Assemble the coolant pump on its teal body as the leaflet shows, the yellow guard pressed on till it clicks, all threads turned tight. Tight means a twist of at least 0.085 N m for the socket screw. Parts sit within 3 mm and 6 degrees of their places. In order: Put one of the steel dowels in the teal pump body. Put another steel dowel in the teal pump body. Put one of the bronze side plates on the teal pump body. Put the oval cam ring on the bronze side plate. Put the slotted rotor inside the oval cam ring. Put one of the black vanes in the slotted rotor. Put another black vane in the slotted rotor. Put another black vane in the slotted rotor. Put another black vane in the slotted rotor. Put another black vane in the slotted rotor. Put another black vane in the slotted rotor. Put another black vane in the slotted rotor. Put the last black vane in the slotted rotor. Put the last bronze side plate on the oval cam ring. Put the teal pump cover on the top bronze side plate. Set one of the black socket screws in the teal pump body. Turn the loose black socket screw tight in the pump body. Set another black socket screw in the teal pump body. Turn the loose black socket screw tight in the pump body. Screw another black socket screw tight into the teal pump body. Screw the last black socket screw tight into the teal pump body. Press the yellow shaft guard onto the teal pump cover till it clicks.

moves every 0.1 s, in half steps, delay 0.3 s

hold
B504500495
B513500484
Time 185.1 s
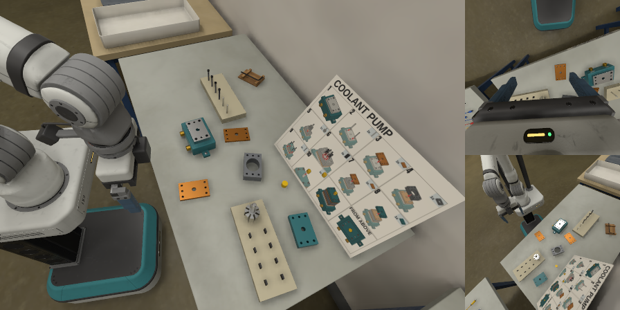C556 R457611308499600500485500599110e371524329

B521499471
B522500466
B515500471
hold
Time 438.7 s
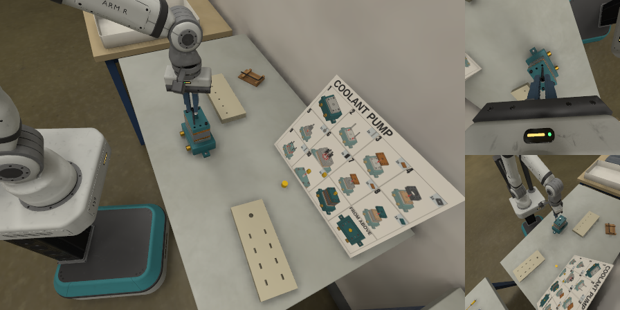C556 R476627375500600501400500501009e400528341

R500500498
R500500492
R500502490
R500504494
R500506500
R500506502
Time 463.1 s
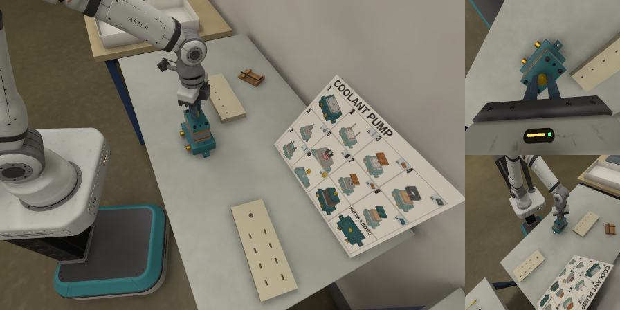C556 R477642384500600500531500595018e409532348

R498500500500500500500
hold
hold
hold
R500500500
hold
hold
hold
R500500500500500500516
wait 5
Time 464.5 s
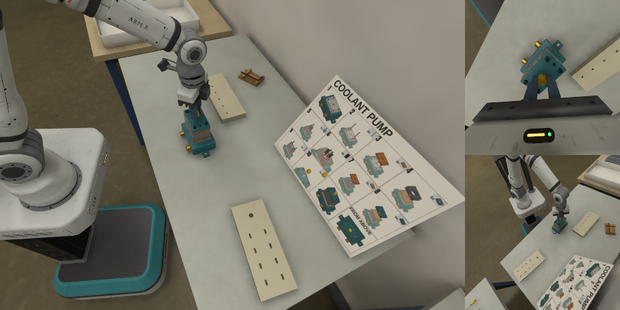C556 R477642384500600499531501595021e409532348

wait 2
R498480500
R496458500502500500525
R486440494
R476430486500500500540
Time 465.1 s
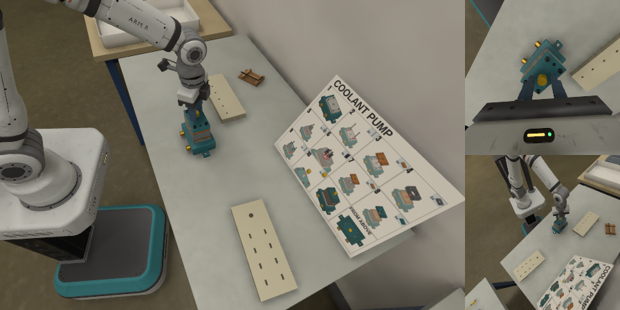C556 R477642384500600499531500595034e409532348

R460418480500500500540
R448412474
R448422474
R458438478
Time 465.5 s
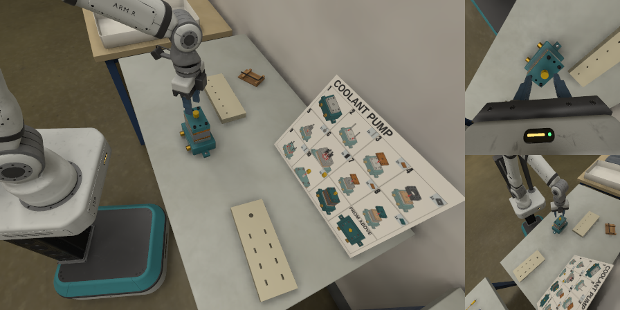C556 R474631383501600500531500595049e401529344

R472456484
R482472490
R490486496
hold
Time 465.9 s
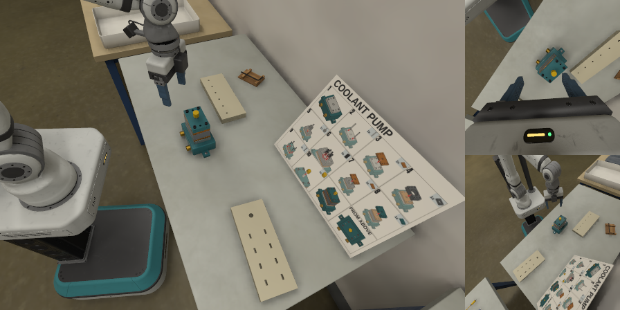C556 R464614377501600501531499595080e386525336

hold
hold
hold
hold
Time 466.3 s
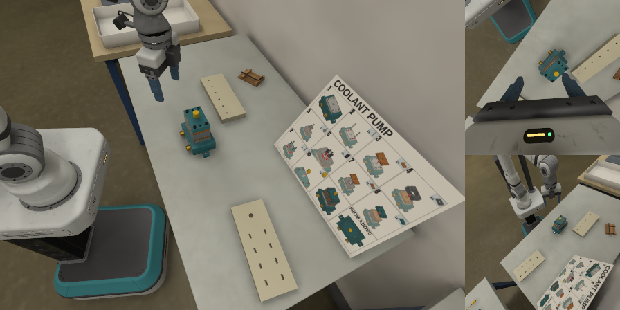C556 R461610376501600500531499595080e382525334

hold
hold
hold
hold
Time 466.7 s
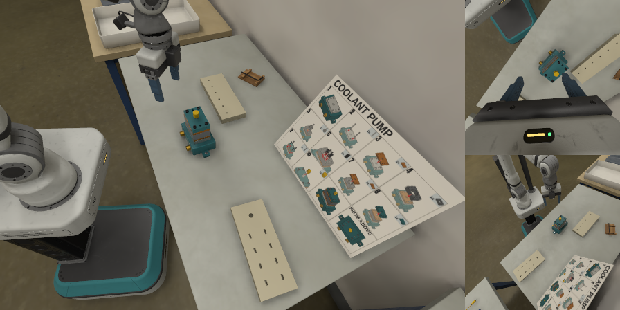C556 R461610376500600500531500595080e382525334

hold
hold
hold
hold
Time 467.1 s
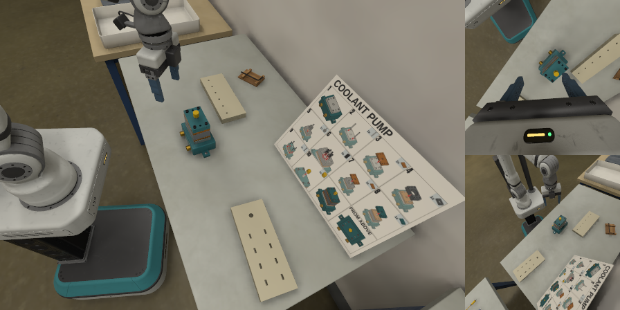C556 R461610376500600500531500595080e382525334

done
